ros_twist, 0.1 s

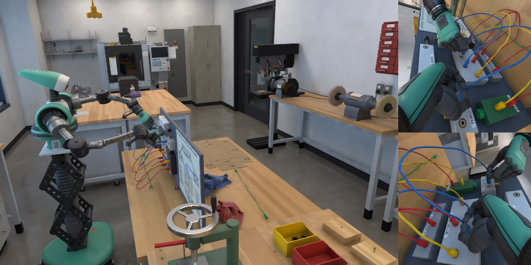R 597 -331 215, 61 9 -79, 8 98 17, 0, tips 18 38 107, 19 52 108, 7 45 65, -10 43 58, -22 41 53. L 598 -157 276, 57 4 -82, -5 100 1, 0, tips 17 -39 106, 20 -52 108, 7 -45 65, -10 -42 58, -21 -41 53. Base. Camera 363 -2058 854, 27 91 -31, 95 -30 -4

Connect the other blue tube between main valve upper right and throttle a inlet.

right_twist: {linear: {x: 0.030, y: 0.004, z: 0.005}, angular: {x: 0.00, y: 0.00, z: 0.00}}
right_gripper: {position: 0.000}
right_thumb: {thumb_x: 0.000, thumb_y: 0.000, thumb_z: 0.000}
right_index: {index_x: 0.000, index_y: 0.000, index_z: 0.000}
right_middle: {middle_x: 0.000, middle_y: 0.000, middle_z: 0.000}
right_ring: {ring_x: 0.000, ring_y: 0.000, ring_z: 0.000}
right_little: {little_x: 0.000, little_y: 0.000, little_z: 0.000}
left_twist: {linear: {x: 0.032, y: 0.004, z: -0.007}, angular: {x: 0.00, y: 0.00, z: 0.00}}
left_gripper: {position: 0.000}
left_thumb: {thumb_x: 0.000, thumb_y: 0.000, thumb_z: 0.000}
left_index: {index_x: 0.000, index_y: 0.000, index_z: 0.000}
left_middle: {middle_x: 0.000, middle_y: 0.000, middle_z: 0.000}
left_ring: {ring_x: 0.000, ring_y: 0.000, ring_z: 0.000}
left_little: {little_x: 0.000, little_y: 0.000, little_z: 0.000}
cmd_vel: {linear: {x: 0.000, y: 0.000}, angular: {z: 0.00}}
